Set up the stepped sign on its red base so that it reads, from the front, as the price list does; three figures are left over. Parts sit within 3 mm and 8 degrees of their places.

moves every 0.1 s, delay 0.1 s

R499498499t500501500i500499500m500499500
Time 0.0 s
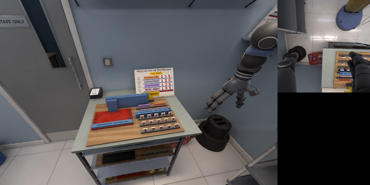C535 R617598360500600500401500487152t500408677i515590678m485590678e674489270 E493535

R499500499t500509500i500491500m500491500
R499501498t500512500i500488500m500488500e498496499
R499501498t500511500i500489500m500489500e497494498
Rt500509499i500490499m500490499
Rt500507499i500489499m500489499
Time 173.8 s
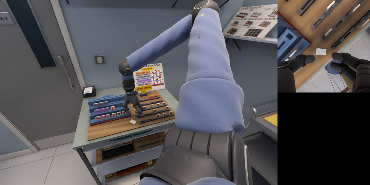C534 R489641394509599495588489454045t500463665i515531660m485530660e572495395 E449533

R500502497501478502500t500503496i500498499m500499499
R500503498501477502500t500500498i500501500m500501500
R500503498501477502500t500501499i500501500
R500503498500477502500i500501501
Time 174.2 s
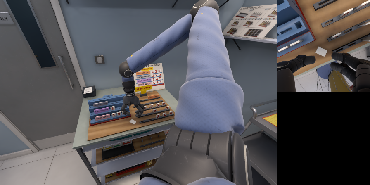C534 R489643393508600499599492486042t500466659i515531660m485530659e571494395 E449533

R500502497500477502500
R500502497500478502500
R500503498500478502500
R500504498500477502500
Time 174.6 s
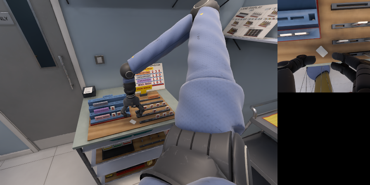C534 R489645393505600501598495520042t500467659i515532660m485531660e571494395 E449533

R500504498500477502500
R499504498499478502500e509511503
R499503498499479502500e508510502
R500504498500481502500
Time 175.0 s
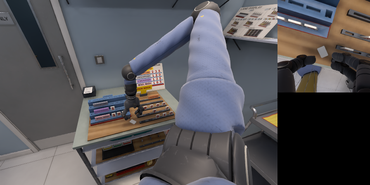C534 R488647393502600501585497552042t500467659i515532660m485531660e573496395 E449533

R500504498500483501500
R500504498499486501500
R500504498499487501500
R500504498500489501500
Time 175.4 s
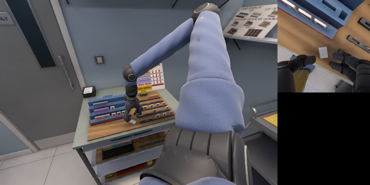C534 R488650392501600500570499571042t500467659i515532660m485531660e574497395 E449533

R500504498500492501500
R500505498500494500500
R501506499500496500500
R500505499
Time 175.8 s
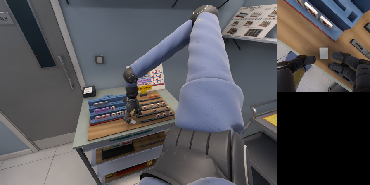C534 R488652392500600500561500580042t500467659i515532660m485531660e573499396 E449533

R500503498
R500501498
R500500499
R500500499
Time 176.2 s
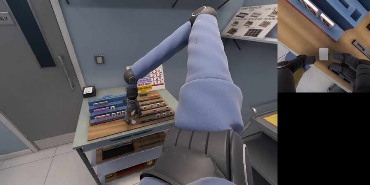C534 R488654392500600500560500580042t500467659i515532660m485531660e573500397 E449533

hold
hold
hold
R499503498
R498508498
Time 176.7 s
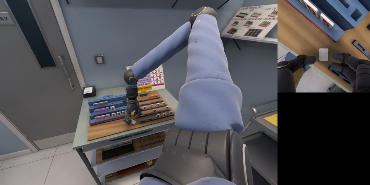C534 R488655392500600500560500580042t500467659i515532660m485531660e573500397 E449533

R499510499
R500508499
R500506499
R500504499
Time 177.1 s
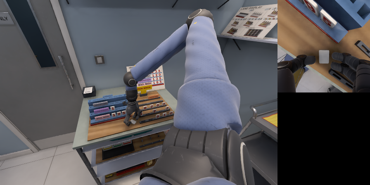C534 R488659392500600500560500580042t500467659i515532660m485531660e570502399 E449533

R500502499
hold
hold
hold
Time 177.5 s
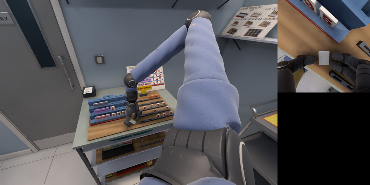C534 R488661392500600500560500580042t500467659i515532660m485531660e570503400 E449533

hold
R500499498
hold
R500500499
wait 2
R500499498
hold
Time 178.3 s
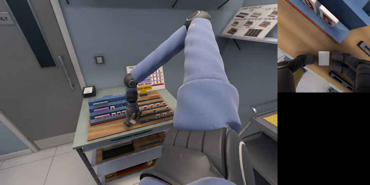C534 R488661392500600500560500580042t500467659i515532660m485531660e570503400 E449533

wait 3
R500499499
R500500499
hold
hold
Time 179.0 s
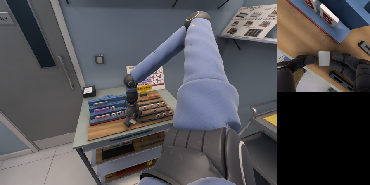C534 R488661392500600500560500580042t500467659i515531660m485531660e569504400 E449533

R500500499
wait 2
R500499498t500505500i500496500m500496500
Rt500508500i500493500m500493500
Rt500503500i500498500m500499500
Rt500502499i500498500m500499500
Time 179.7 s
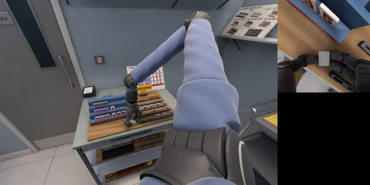C534 R488662392500600500560500580033t500472659i515527660m485527660e569504400 E449533

Rt500501499i500499500m500499500
Rt500502499
R500499499
Rt500502500i500498500m500498500
hold
Rt500502500
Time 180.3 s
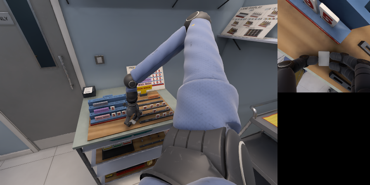C534 R488662392500600500560500580029t500474658i515525660m485525660e569504400 E449533

Ri500498500m500498500
Rt500502500
hold
Ri500498500
R500500499t500502499m500498499
hold
hold
R500499498
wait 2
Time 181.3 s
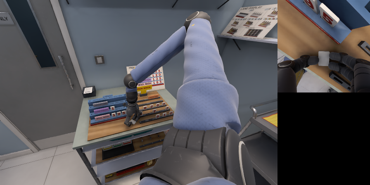C534 R488662392500600500560500580026t500476658i515524660m485524659e569504400 E449533

R500500499
hold
R500499499
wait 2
R500495499
R500492499
R500490498t500502500i500498499m500498500
R500489498
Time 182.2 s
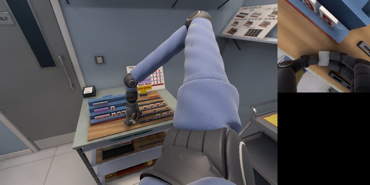C534 R488660392500600500560500580025t500476658i515523660m485524659e570503399 E449533

R500489499
R500490499t500502499
R500492498t500503499
R500494498
